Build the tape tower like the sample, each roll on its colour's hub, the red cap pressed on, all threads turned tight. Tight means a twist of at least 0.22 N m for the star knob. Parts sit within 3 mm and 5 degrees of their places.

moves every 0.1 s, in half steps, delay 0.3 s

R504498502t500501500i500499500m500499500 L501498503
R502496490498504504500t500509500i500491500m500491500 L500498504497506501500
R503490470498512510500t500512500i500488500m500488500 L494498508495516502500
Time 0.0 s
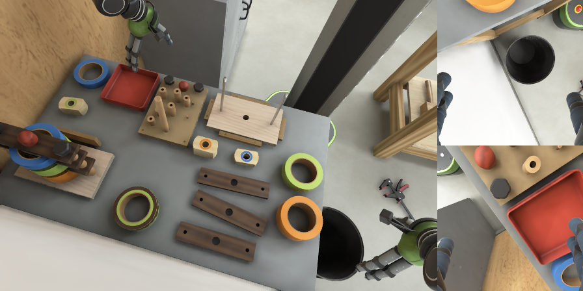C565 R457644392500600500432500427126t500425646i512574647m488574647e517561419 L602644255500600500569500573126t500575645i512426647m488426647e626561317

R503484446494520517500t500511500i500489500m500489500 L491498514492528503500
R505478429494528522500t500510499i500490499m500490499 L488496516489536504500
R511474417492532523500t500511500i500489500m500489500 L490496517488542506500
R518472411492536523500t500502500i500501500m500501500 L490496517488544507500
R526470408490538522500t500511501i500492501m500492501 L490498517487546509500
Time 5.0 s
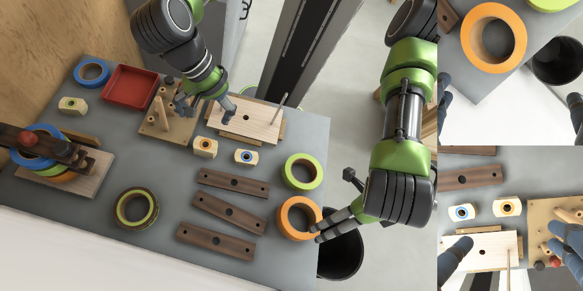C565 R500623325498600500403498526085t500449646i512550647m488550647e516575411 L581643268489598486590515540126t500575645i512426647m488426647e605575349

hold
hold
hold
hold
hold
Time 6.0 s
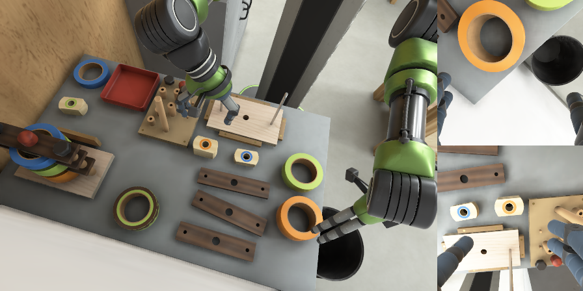C565 R501623325498600500403498526085t500449646i512550647m488550647e516574410 L582644268489598487590516540126t500575645i512426647m488426647e605575348

R501594503
R500610500
R499616502
R499612502
R498596504
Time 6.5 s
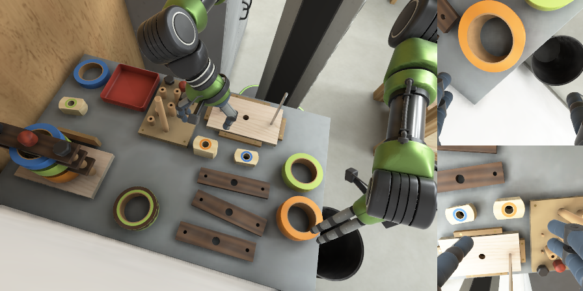C565 R501633325498600501403498526085t500449646i512551647m488551647e516574410 L582644268489598487590516540126t500575645i512426647m488426647e605575348

R500576504
R499546502
R501522503
hold
hold
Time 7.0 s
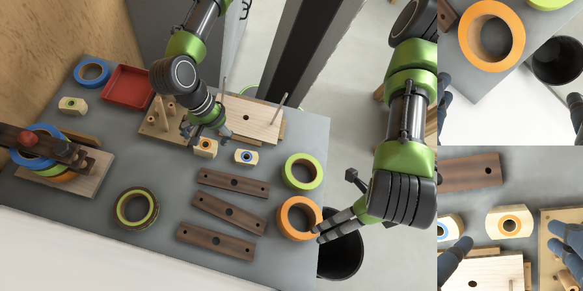C565 R501654325498600501403498526085t500449646i512551647m488551647e514572406 L582644268489598487590516540126t500575645i512426647m488426647e605575348

hold
R501508503
R501520503
R501530503
R501532503
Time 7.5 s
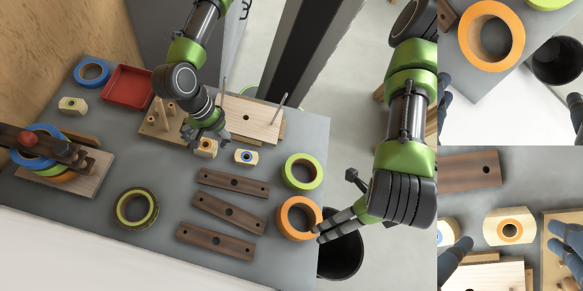C565 R501656325498600500403498526085t500449646i512551647m488551647e514572406 L582644268489598487590516540126t500575645i512426647m488426647e605575348

R501532503
R501526503
R501516503
hold
hold
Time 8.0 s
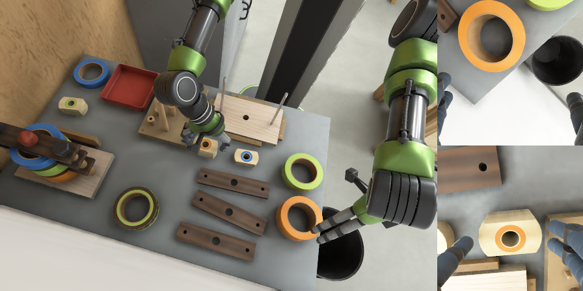C565 R501663324498600500403498526085t500449646i512551647m488551647e513569402 L582644268489598487590516540126t500575645i512426647m488426647e605575348

hold
R499500502t500504500i500496500m500496500
Rt500505500i500495500m500495500
R499500502
Rt500505500i500495500m500495500
Rt500505500i500495500m500495500
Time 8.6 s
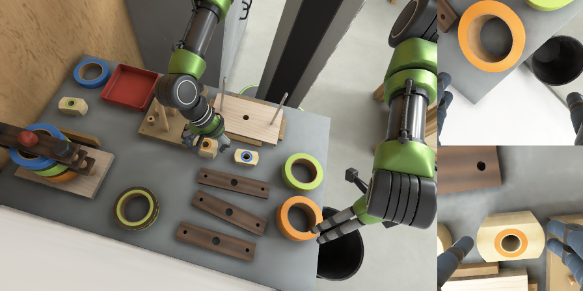C565 R501664325498600500403498526080t500451646i512548647m488548647e512569401 L582644268489598487590516540126t500575645i512426647m488426647e605575348

Rt500505500i500495500m500495500
Rt500505500i500495500m500495500
Rt500501500i500499500m500499500
Rt500509499i500494499m500494499
Rt500517498i500487499m500487499
Rt500524496i500482498m500482498
R501494503t500523496
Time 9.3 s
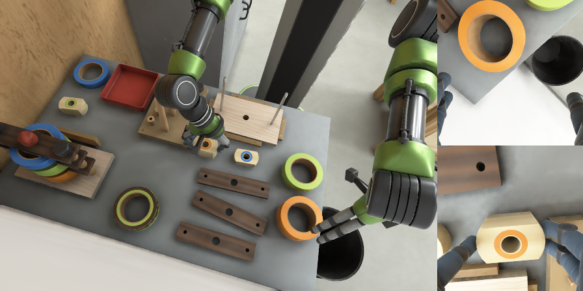C565 R501664324498600500403498526067t500458645i512542647m488542647e512568401 L582644268489598487590516540126t500575645i512426647m488426647e605575348

R503478504t500524495i500481497m500481497
R507458508m500480497
R516438517
R528426529501502498500
R540416541
R549412550
R559404557500500500500
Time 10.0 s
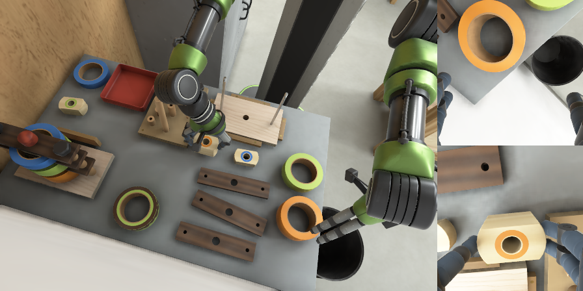C565 R502657325498600500403498526066t500459645i512542647m488542647e516574409 L582644268489598487590516540126t500575645i512426647m488426647e605575348

R566400562
R570396566
R575402571
R583430577
R587472579
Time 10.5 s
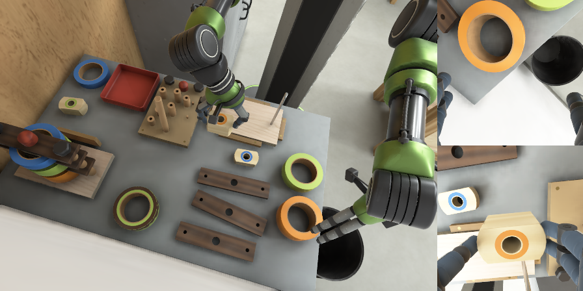C565 R514638336498600500404498526066t500459645i512542647m488542647e524582425 L582644268489598487590516540126t500575645i512426647m488426647e605575348

R575536566501500498500
R554586550
R532618531
R518624517
R507610508
